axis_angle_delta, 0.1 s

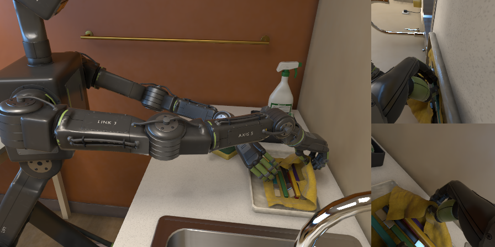R 788 -160 995, 22 11 -97, 97 12 23, 0, tips 16 45 122, 22 58 125, 4 55 124, -12 52 122, -27 55 109. L 681 -131 930, 71 -19 -68, 13 98 -14, 10, tips 15 -36 123, 20 -60 124, 4 -62 125, -12 -60 121, -27 -61 109. Base. Camera 341 -810 1483, 10 88 -46, 99 -11 0

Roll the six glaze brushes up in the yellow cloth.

right position: 0.1 -0.1 -0.1; rotation: 0.79 0.61 0.06 0.1; gripper: 0.0; thumb: 0.2 1.7 -0.8; index: -0.2 -1.3 -0.5; middle: 0.0 -0.3 -0.2; ring: 0.0 0.0 0.0; little: 0.0 0.0 0.0
left position: 0.1 0.1 -0.5; rotation: -0.03 0.76 0.65 0.7; gripper: 0.0; thumb: 0.3 -2.4 -1.0; index: 0.0 1.1 -0.3; middle: 0.0 0.7 -0.3; ring: 0.0 0.1 0.0; little: 0.0 0.1 0.0
base: 0.0 0.0 0.0
